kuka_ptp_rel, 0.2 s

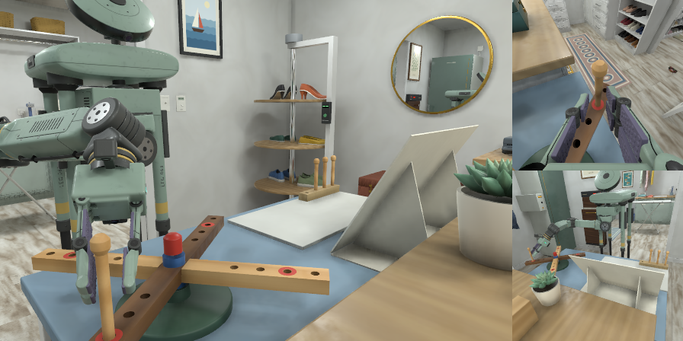R joints 72 96 -82 96 -124 64 55, 887 -289 132, 72 -32 -61, -40 -92 1, 29. Torso joints 592. Base. Camera 1254 -393 315, -74 64 -19, 65 76 0

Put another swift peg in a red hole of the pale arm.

PTP_REL {A1 3.41, A2 1.51, A3 1.84, A4 7.97, A5 2.05, A6 1.24, A7 1.21}
GRIP(34.4)
